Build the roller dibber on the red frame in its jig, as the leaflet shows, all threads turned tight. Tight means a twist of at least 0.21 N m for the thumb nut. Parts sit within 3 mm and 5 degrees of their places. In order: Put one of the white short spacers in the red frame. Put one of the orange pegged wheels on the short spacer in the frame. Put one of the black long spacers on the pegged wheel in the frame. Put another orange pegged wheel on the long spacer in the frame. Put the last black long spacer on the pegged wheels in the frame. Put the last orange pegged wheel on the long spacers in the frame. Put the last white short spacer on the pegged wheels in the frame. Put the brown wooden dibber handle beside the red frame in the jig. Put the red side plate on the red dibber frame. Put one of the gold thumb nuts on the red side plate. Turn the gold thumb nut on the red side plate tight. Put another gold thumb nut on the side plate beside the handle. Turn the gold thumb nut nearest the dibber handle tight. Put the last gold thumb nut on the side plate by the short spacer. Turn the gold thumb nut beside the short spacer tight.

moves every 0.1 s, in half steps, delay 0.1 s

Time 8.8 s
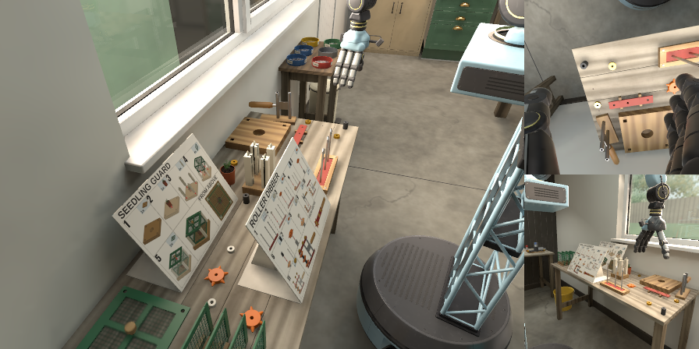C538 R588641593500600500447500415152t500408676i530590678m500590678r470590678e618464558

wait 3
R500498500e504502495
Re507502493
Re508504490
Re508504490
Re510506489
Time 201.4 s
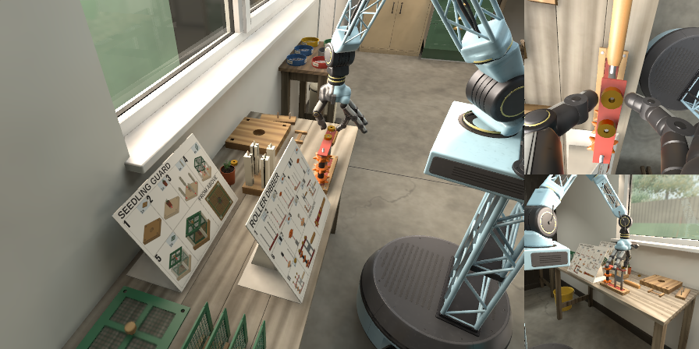C538 R563672544500600500599500484034t500470676i530624658m500528678r470623658e588512478

R500498500500398500500
R500500500500396500500i500501499
R500500500500396500500
R500500500500396500500
R500498500500394500500
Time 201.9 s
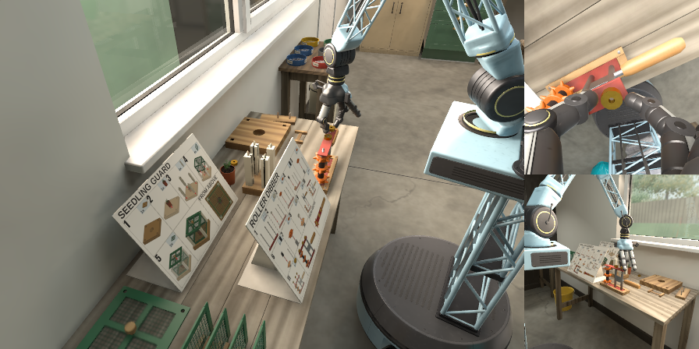C538 R563672544501600501569499572035t500470676i530624657m500528678r470625657e596507489

R501498502498394501500
R501500502498392501500
R500500500500392500500
R499500498500392500500
R500498500500392500500
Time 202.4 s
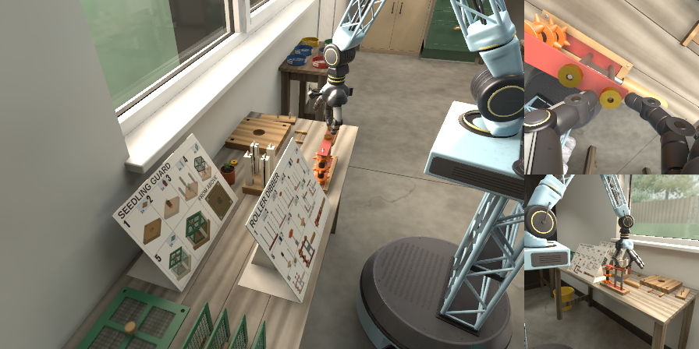C538 R563672545500600501475499597035t500470676i530625657m500528678r470625657e604504501

R501500502500392500500
R500500500500392500500
R499500498499390498500
R500500500499390498500
R501500502498390501500
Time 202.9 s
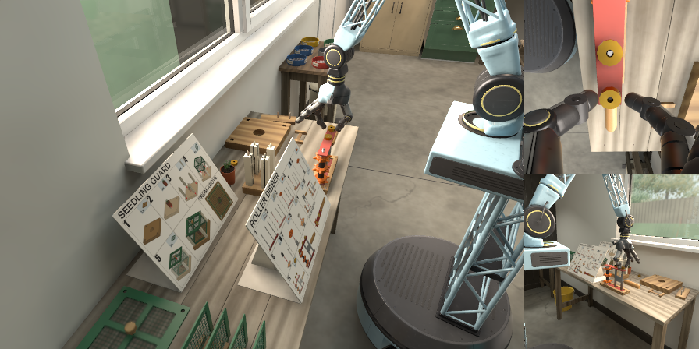C538 R562672544500600501404500529035t500470676i530625657m500528678r470625657e610503511

R502500499498392501500
R502500499500392500500
R500500500500390500500
R500500500500390500500
R501500502500392500500
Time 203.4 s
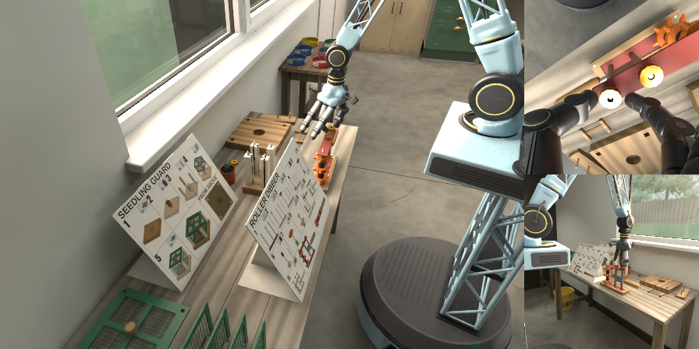C538 R562672544500600501420501440035t500470676i530625657m500528678r470625657e617503521

R500500500500392500500e523506535
R500500500500394500500
R502500499500394500500
R503500501499394498500
R501500502500394500500
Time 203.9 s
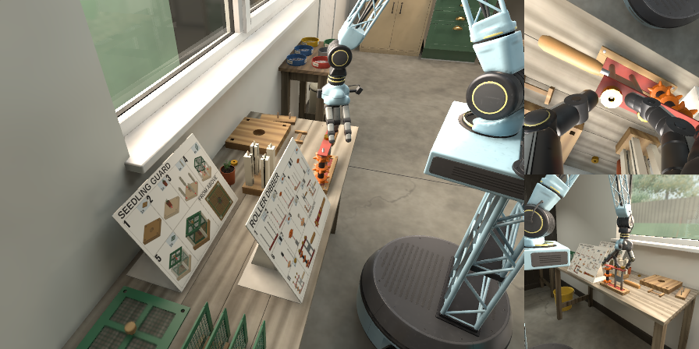C538 R563672544500600501519501402035t500470676i530625657m500528678r470625657e623505532

R500500500498396501500m500499500
R500500500498404501500t500504500m500496500
R500500500500416500500t500505500m500495500
R500502500500444500500t500501500m500499500
R500500500500476500500t500503499i500497502m500495498r500498502
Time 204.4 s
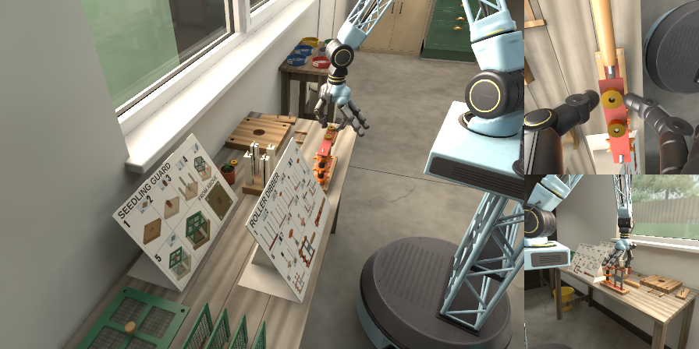C538 R563672544500600500590500456029t500473676i530625657m500525678r470625657e631509544

Ri500493506r500496504
Ri500493506m500495499r500495505
Ri500494505r500495504
R500500500500520500500i500493505r500496503
R499500498500550500500
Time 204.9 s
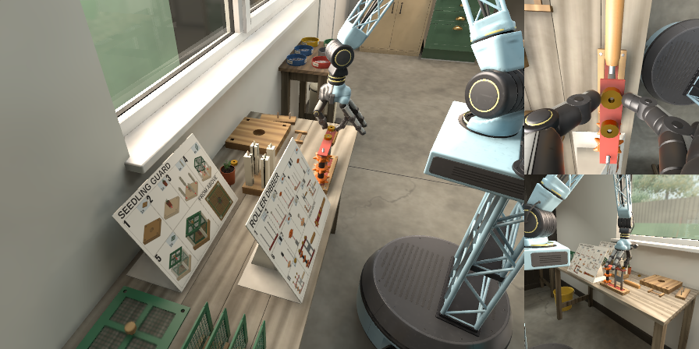C538 R563672544500600500594500466026t500474675i530618662m500523678r470620661e632510545

R499500498500576500500i500496503r500501499
R499500498500594500500
R499500498500602500500i500498501
R500500500500606500500
R500500500500606500500
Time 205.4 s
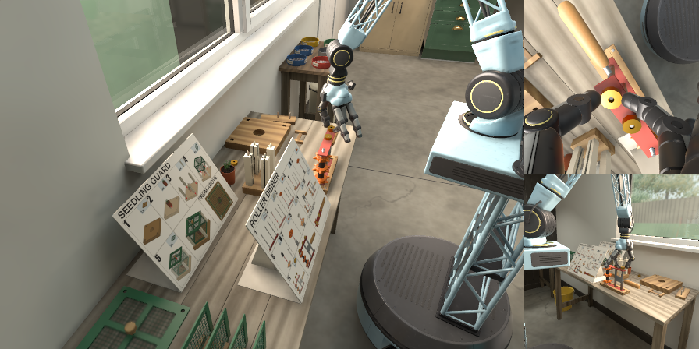C538 R563672544500600500549500413026t500474675i530611667m500523678r470613667e626506536

R498500501500606500500
R498500501500606500500
R500500500500608500500
R500500500500608500500
R500500500499608498500
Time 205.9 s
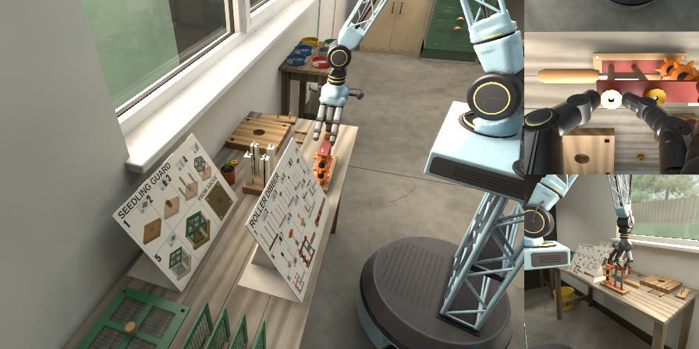C538 R563672544500600500453500412026t500474675i530610668m500523678r470613667e619504525

R498500501499608498500e469496456
R498500501500608500500
R500500500502608499500
R500500500500610500500
R500500500500610500500
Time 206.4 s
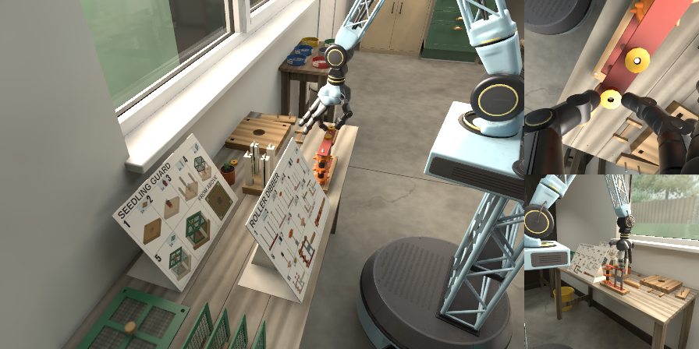C538 R563672544500600500400500494026t500473675i530610668m500523678r470613667e612503514

R500500500500608500500
R500500500500608500500
R500500500500608500500
R500500500500608500500
R500500500500608500500
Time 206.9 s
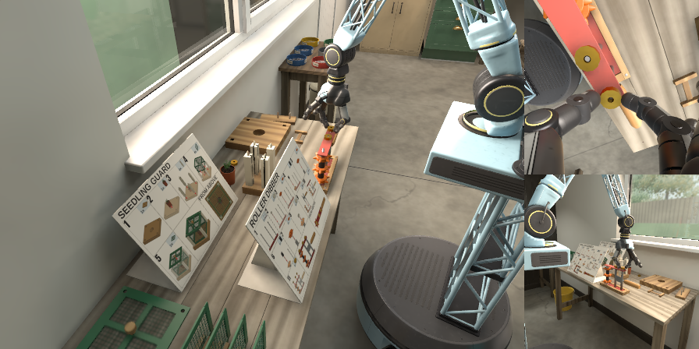C538 R563672545500600500444500583026t500473675i530610668m500523678r470613667e606503505

R500500500500608500500
R500500500500608500500
R500500500499606498500
R502500499499606498500
R500500500502606499500
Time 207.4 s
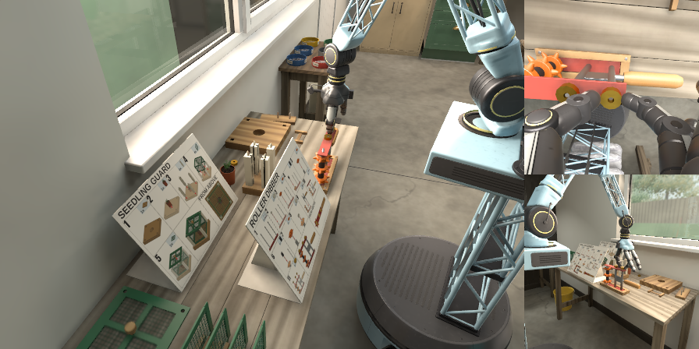C538 R563672545500600500540500591026t500473675i530610668m500523678r470613667e599505494

R499500498502604499500
R499502498500604500500
R500502500500604500500e466522451
R500500500500602500500t500502500
R499500498500600500500
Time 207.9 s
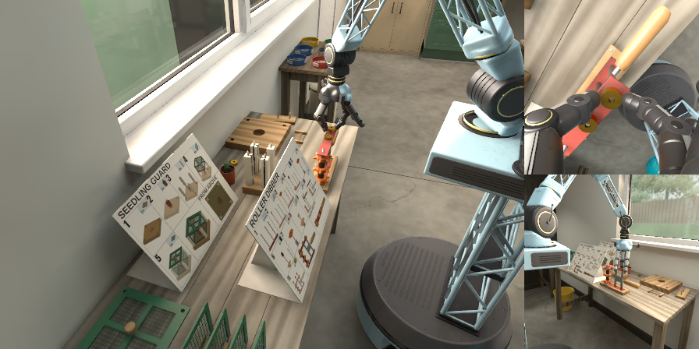C538 R563672545500600500599500516026t500474675i530610668m500523678r470613667e591510482

R500502500500600500500m500495498
R500502500500600500500r500505496
R499500498499592498500t500501500m500498500r500502499
R500500500499578498500t500500499m500500501r500501500
R500502500502552499500t500499500m500501500r500499500
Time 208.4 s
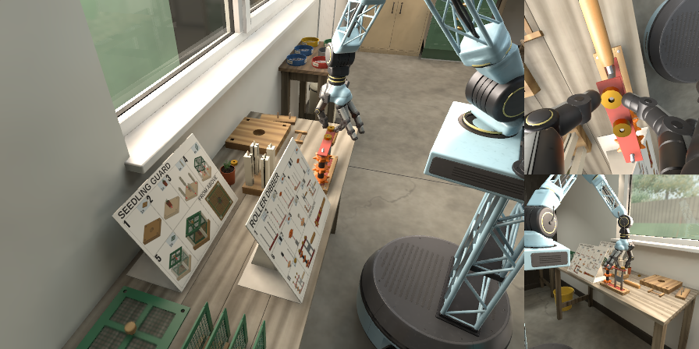C538 R563672544500600500573500431027t500474676i530610668m500524678r470614666e583517470

R500502500502522499500
Rt500498500m500501499
R501500502500500500500t500498500m500502500
Rt500497500m500503500
R500498500500482500500t500499500i500503498m500503500r500508494
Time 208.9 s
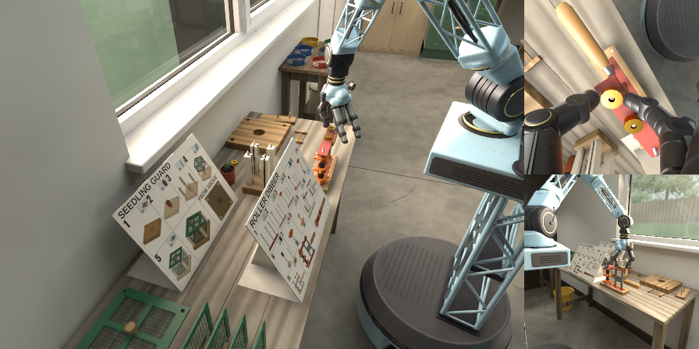C538 R563673544500600501554500416030t500472675i530610668m500525678r470607671e581519467

R500498500500454500500t500499500i500508494r500506496
R502500499500428500500i500510493r500512491e519478530
R503500501500410500500i500509493r500509493
R500500500500402500500i500506495r500505496
R499498503500400500500i500504497r500505496
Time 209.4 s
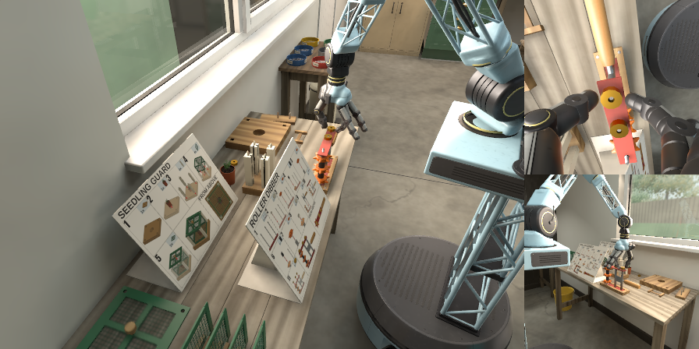C538 R563673544501600501587500451035t500470676i530620661m500528678r470614666e585515473

R501498502500398500500i500503498
R500500500500398500500
R500498500500398500500r500505496
R500498500500398500500r500505496
R500500500498396501500r500505496
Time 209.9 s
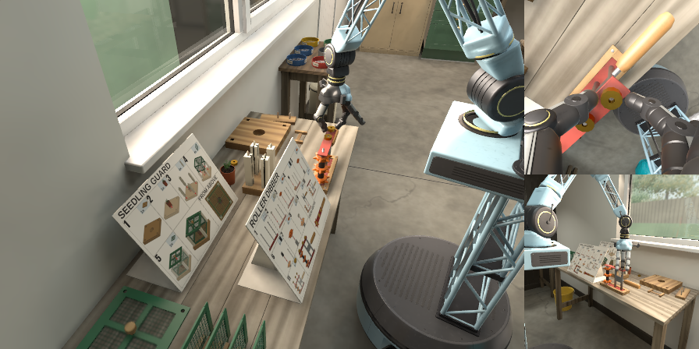C538 R563673545500600501590499543035t500470676i530625657m500528678r470618663e593508485

R500500500498394501500r500505495
R500498500500394500500
R500498500500394500500
R500500500500394500500
R501500502500392500500
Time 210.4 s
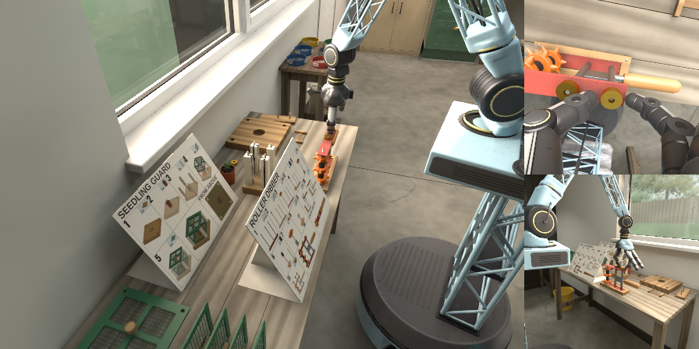C538 R563672544500600501513499599035t500470676i530625657m500528678r470624657e601505497

R500500500500392500500
R500500500500392500500
R500500500500392500500
R500500500499392498500
R500500500499392498500
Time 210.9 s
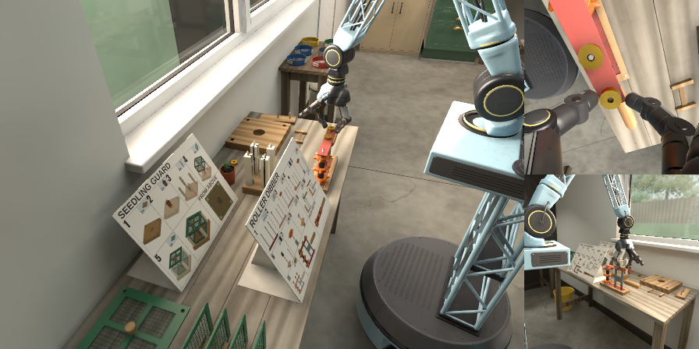C538 R563673544500600501422499563035t500470676i530625657m500528678r470625656e608503507

R500500500498392501500
R502500499498390501500
R502500499500390500500e522502531
R500500500500392500500
R500500500500392500500
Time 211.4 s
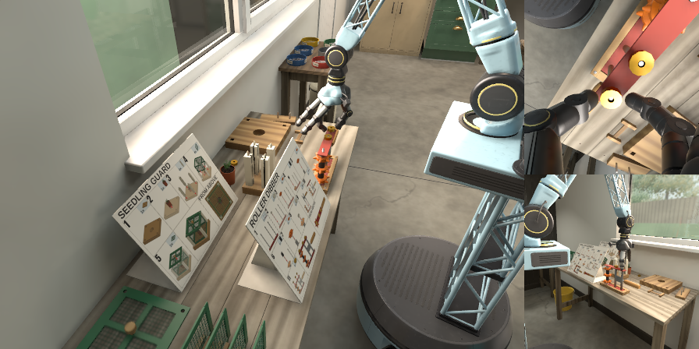C538 R563673544500600501406500465035t500470676i530625657m500528678r470625656e614503517

R501500502500392500500
R500500500500392500500
R500500500500392500500
R502500499500394500500
R502500499500394500500
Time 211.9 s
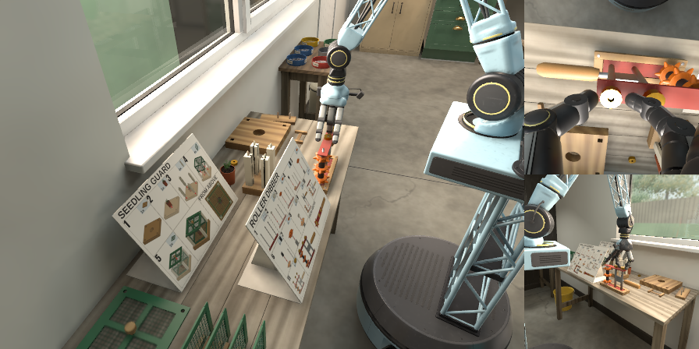C538 R563673544500600501471501404035t500470676i530625657m500528678r470625656e621504528

R500500500500394500500
R501500502500394500500
R501500502499396498500
R500500500499404498500t500503500m500496500
R500500500498416501500t500504500m500495500
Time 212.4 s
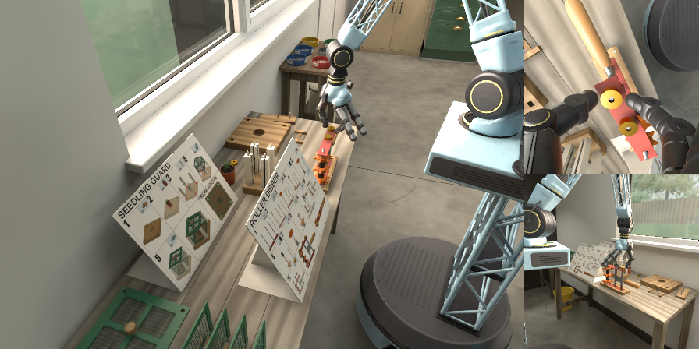C538 R563673544500600501572500431035t500470676i530625657m500528678r470625656e628508539

R500500500498444501500t500504500m500495500
R500500500500476500500i500499501m500496499r500498502
Ri500496503m500496499r500495504
Rt500503499i500495505m500495498r500494505
Ri500495504r500493505
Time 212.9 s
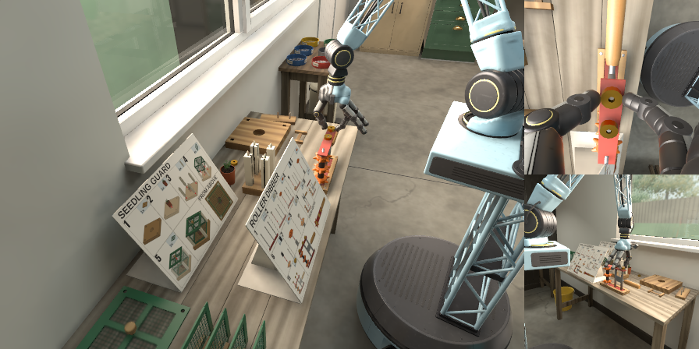C538 R563673544500600500595500468027t500473676i530623659m500524678r470623658e631510545

R500500500500520500500i500493505m500496499r500495504
R500500500500550500500i500494505r500495504
R500500500500578500500i500494504
R499500498500594500500r500495504
R499500498500602500500e469482451
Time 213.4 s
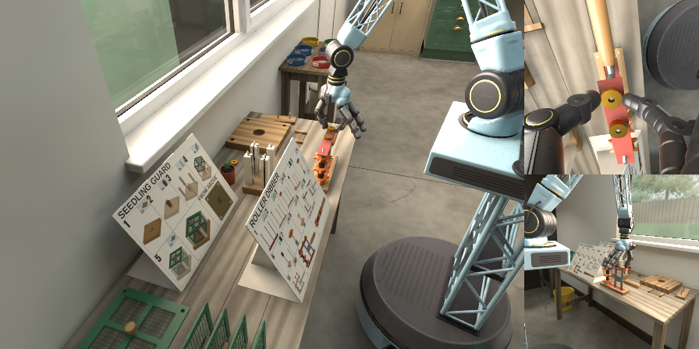C538 R563673544500600500579500438026t500474675i530614666m500524678r470615665e629509541

R500498500500606500500i500499501
R500498500500606500500
R500500500500606500500
R500500500500608500500
R500500500500608500500
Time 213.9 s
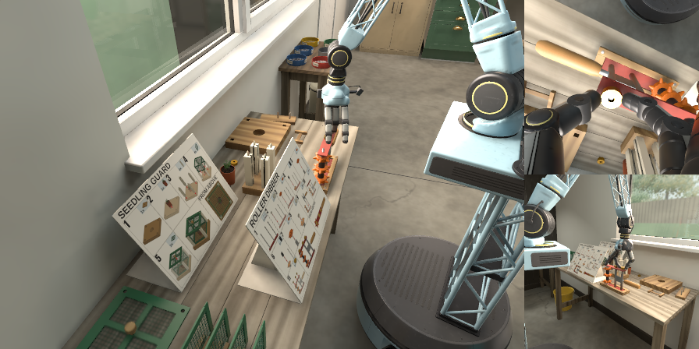C538 R563673544500600500492500400026t500474675i530611668m500523678r470611668e622505529

R500500500500608500500
R500500500499608498500
R500500500499608498500
R500500500500608500500
R499500498502608499500
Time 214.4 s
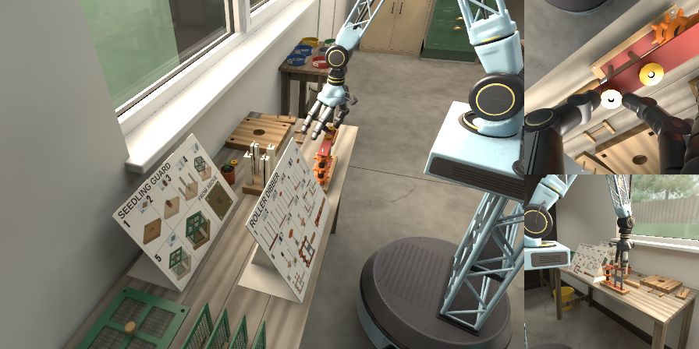C538 R563673544500600500411500454026t500474675i530611668m500523678r470611668e615503519

R499500498502608499500
R500500500500610500500
R500500500500610500500
R500500500500608500500
R499500498500608500500
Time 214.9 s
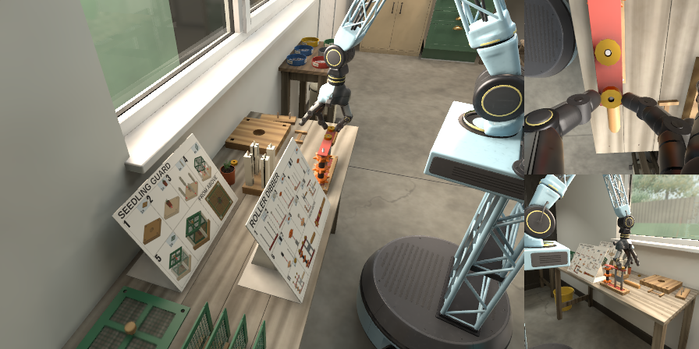C538 R563673545500600500415500553026t500474675i530611668m500523678r470611668e608503509

R500500500500608500500
R500500500500608500500
R500500500500608500500
R500500500500608500500e468510454
R500500500500608500500
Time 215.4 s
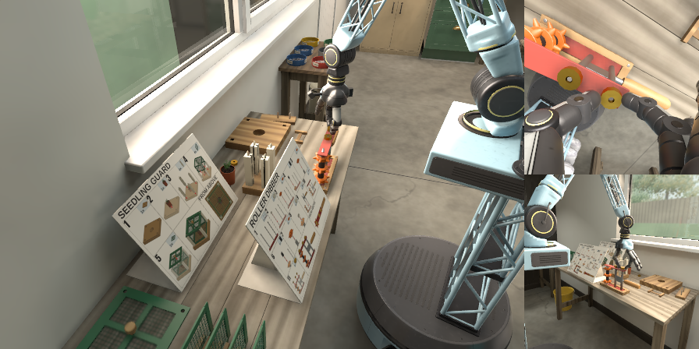C538 R563673545500600500500500600026t500474675i530611668m500523678r470611668e602504499

R500500500500606500500
R500500500500604500500
R502500499502604499500
R502500499501604497500
R500500500500604500500
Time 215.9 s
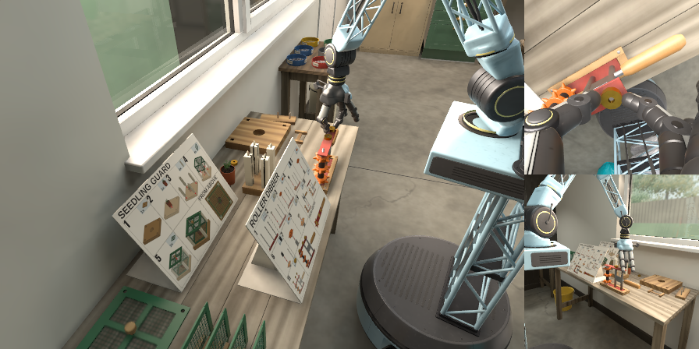C538 R563673545500600500584500554026t500474675i530611668m500523678r470611668e594508487

R500502500500602500500
R500500500500602500500
R499502498500600500500
R500502500500600500500e463532450
R500500500500592500500t500501500m500498500
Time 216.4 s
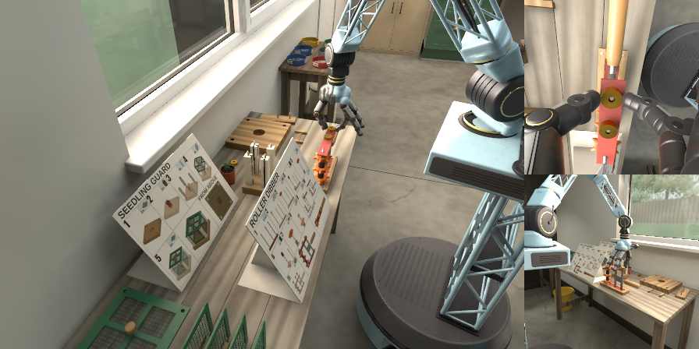C538 R563673544500600500595500470027t500474675i530611668m500524678r470611668e586514475

R499500498500578500500t500499500m500501500
R500500500500552500500
R501500502500524500500t500499500
Rt500499500m500501500
Rt500498500m500502500
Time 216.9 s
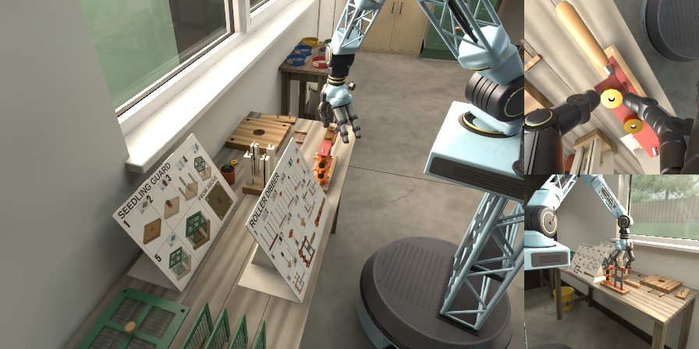C538 R563673544500600500554500416029t500473676i530611668m500525678r470611668e580519466

Rm500502500
R500500500500480500500t500498500i500505496m500502500r500505496
R500500500500450500500i500509493m500502500r500509493
R503500501500426500500i500510492r500510492
R501498502500412500500t500499500i500508493r500508494
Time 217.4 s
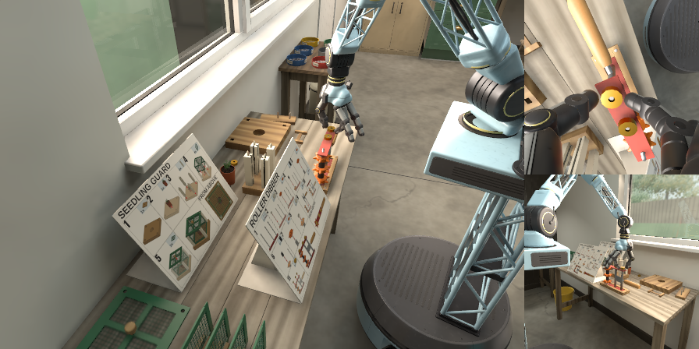C538 R563673544500600500573500432034t500471676i530617663m500528678r470617663e582518469

R500498500500404500500i500506496r500505496
R500500500500402500500r500503498
R500500500500400500500
R500500500500398500500i500501499r500501499
R500498500500398500500
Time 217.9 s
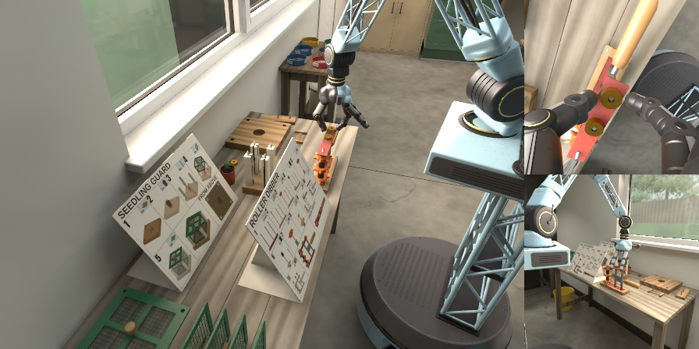C538 R563673544500600500600500506035t500470676i530624657m500528678r470625657e590511481

R500498500500398500500
R498498501500398500500
R501500502500396500500
R500500500500396500500
R500500500500394500500
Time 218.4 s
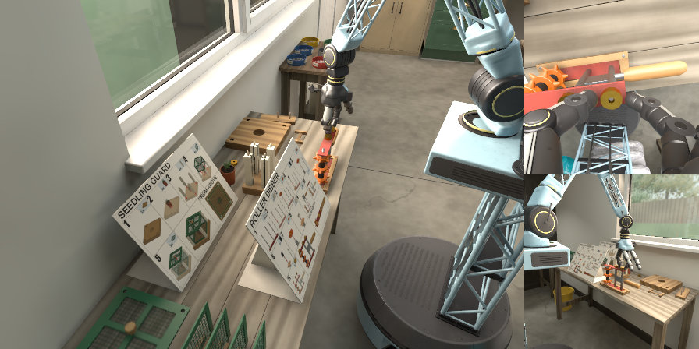C538 R563673545501600501542499591035t500470676i530625657m500528678r470625657e597506492

R500498500498394501500
R500498500498394501500
R501500502500394500500
R500500500500392500500
R499500498500392500500
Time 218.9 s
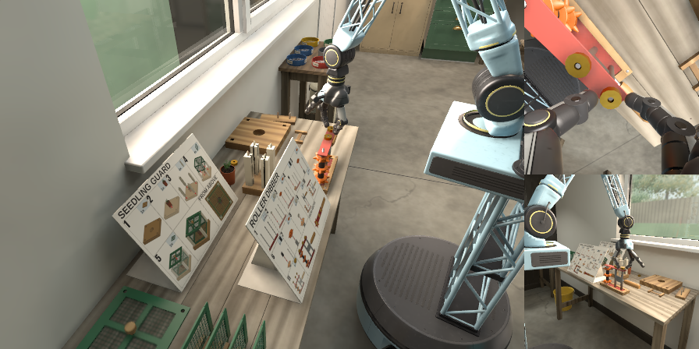C538 R563673545500600501446500584035t500470676i530625657m500528678r470625657e605504503

R500500500500392500500
R500500500500392500500
R500500500498392501500
R503500501497392499500e523500535
R503500501500392500500
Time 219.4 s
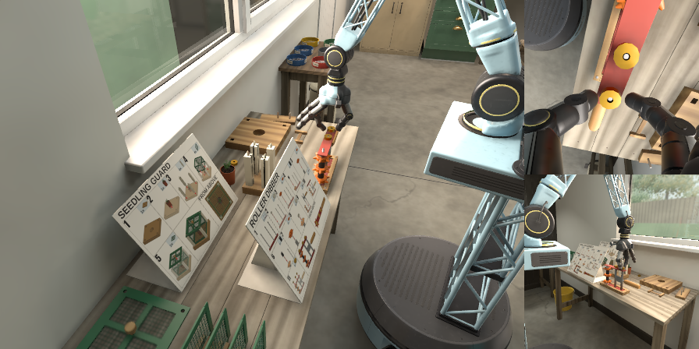C538 R563673544500600500400500497035t500470676i530625657m500528678r470625657e611503514

R499500498500392500500
R500500500500392500500
R501500502500392500500
R500500500500392500500
R502500499500394500500
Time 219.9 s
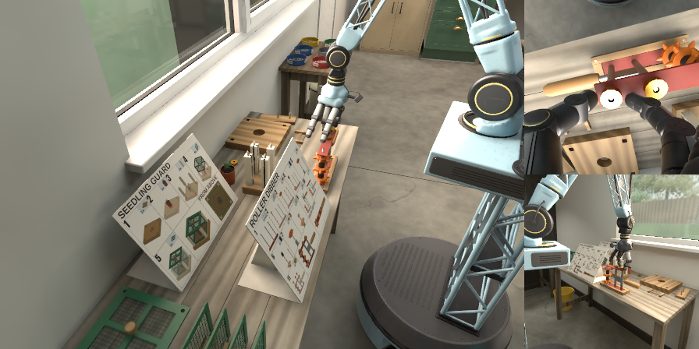C538 R563673544500600501450501413035t500470676i530625657m500528678r470625657e617504523

R500500500500394500500
R500500500500394500500
R500500500500394500500
R501500502500396500500
R501500502500398500500t500502500m500498500
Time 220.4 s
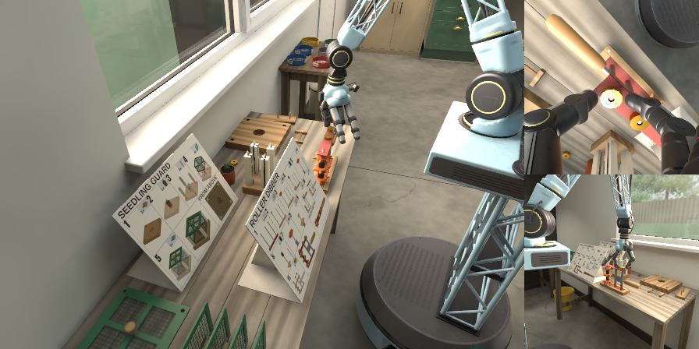C538 R563673544500600501546501411035t500470676i530625657m500528678r470625657e624506534

R502500499500408500500t500505500m500495500
R500500500498426501500m500495500
R500500500500458500500t500501500i500500501m500498499
R500500500t500503499i500496504m500495498r500495504
R499500498500500500500i500493506r500493506
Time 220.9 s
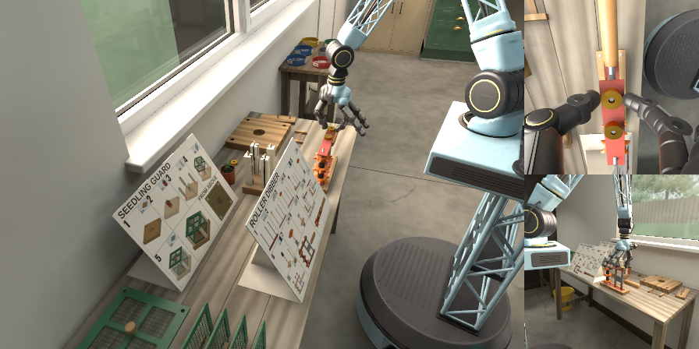C538 R563673544500600501590500457028t500473676i530625657m500524678r470624657e630509543

Ri500493506r500492506
R500500500i500493505r500493506
R499500498500508500500i500494505r500493505
R500500500500536500500i500495504
R500500500500566500500i500496503
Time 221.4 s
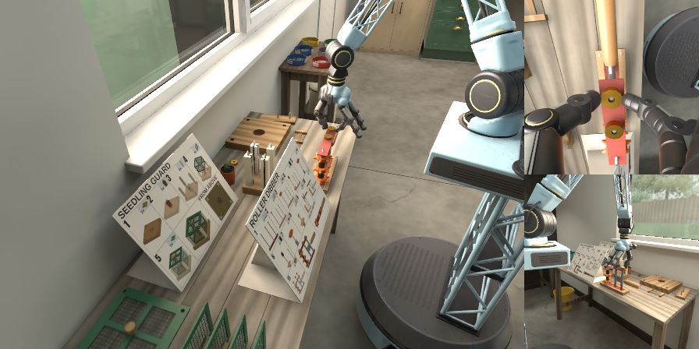C538 R563673544500600500588500452026t500474675i530615665m500523677r470613666e630509543

R499500498500588500500i500499500r500499501
R499500498500600500500
R500500500500604500500i500499500m500497500r500499501
R500500500500606500500
R500500500500606500500
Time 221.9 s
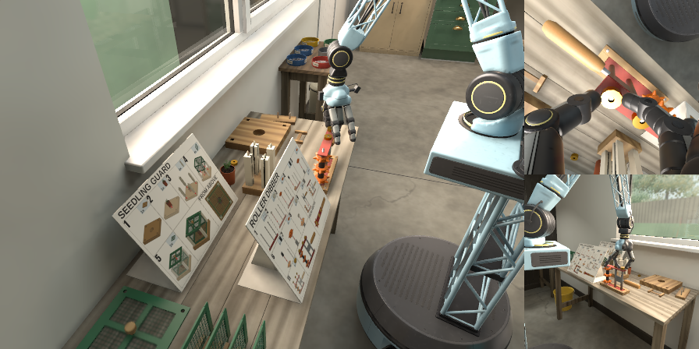C538 R563673544500600500520500402026t500474675i530611667m500523678r470611668e624506534

R500500500500606500500
R500500500500608500500
R500500500500608500500
R500500500500608500500
R500500500500608500500
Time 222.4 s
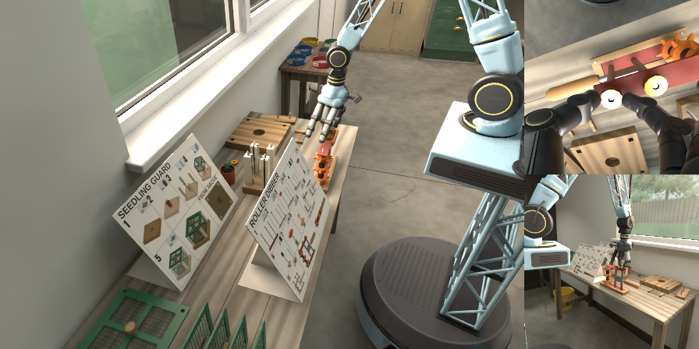C538 R563673544500600500428500431026t500474675i530611667m500523678r470611668e617504523

R500500500500608500500
R500500500500608500500e470500457
R500500500500608500500
R500500500500608500500
R500500500500608500500
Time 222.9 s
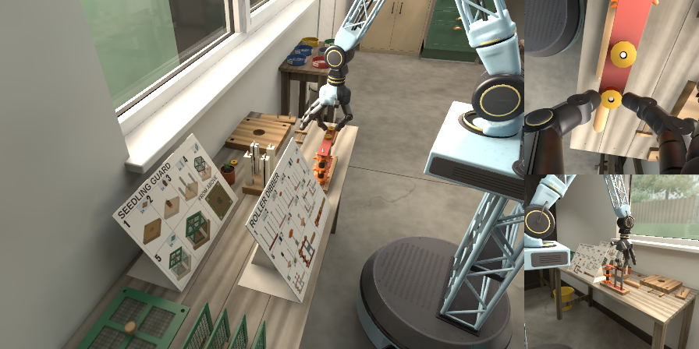C538 R563673544500600500403500526026t500474675i530611667m500523678r470611668e611503512

R500500500500608500500
R500500500500608500500
R500500500500608500500
R500500500500608500500
R500500500500606500500
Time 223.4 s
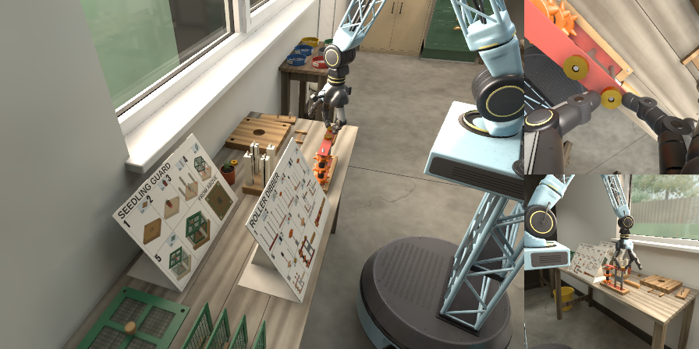C538 R563673545500600500472500596026t500474675i530611667m500523678r470611668e604504502

R500500500500606500500
R500502500500606500500
R500502500500606500500
R500500500500604500500
R500500500500604500500e465518449
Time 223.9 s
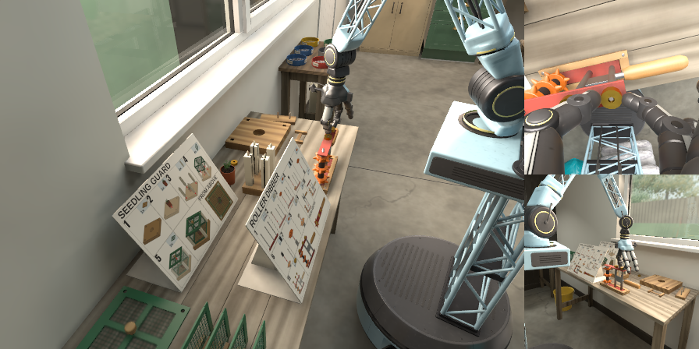C538 R563673544500600500565500576026t500474675i530611667m500523678r470611668e597506492

R500500500500604500500
R499502498500602500500
R500502500499600498500t500502500m500496499
R500500500499600498500
R500500500502600499500
